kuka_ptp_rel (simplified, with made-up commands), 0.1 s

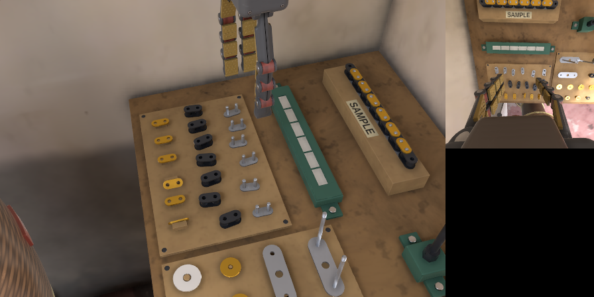R joints 10 18 24 107 0 31 12, 524 -87 913, -1 0 -100, -37 -93 0, 77. Torso joints 245. Base. Camera 249 -407 1281, 37 53 -76, 78 -62 -6

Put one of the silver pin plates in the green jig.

PTP_REL {A1 0.20, A2 0.84, A3 0.53, A4 -0.32, A5 0.85, A6 -1.33, A7 -0.21}
GRIP(37.3)
